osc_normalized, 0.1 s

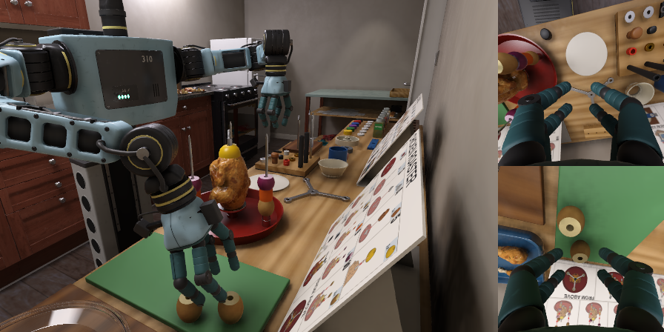R 595 -219 882, 35 15 -93, -39 92 0, 49, tips 18 -33 131, 19 33 131, -19 33 131, -19 -33 131. L 397 267 1021, 0 0 -100, 7 100 0, 27, tips 18 21 131, 19 -22 131, -19 -21 131, -19 21 131. Base. Camera 856 -477 1197, -57 75 -34, 80 60 -2

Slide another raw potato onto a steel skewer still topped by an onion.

[0.002, 0.001, -0.072, 0.000, 0.000, 0.000, 0.11, 0.000, 0.000, 0.000, 0.000, 0.000, 0.000, 0.000, 0.000, 0.000, 0.000, 0.000, 0.000, 0.000, 0.000, 0.000, 0.000, 0.000, 0.000, 0.53, 0.000, 0.000, 0.000, 0.000, 0.000, 0.000, 0.000, 0.000, 0.000, 0.000, 0.000, 0.000, 0.000, 0.000, 0.000]
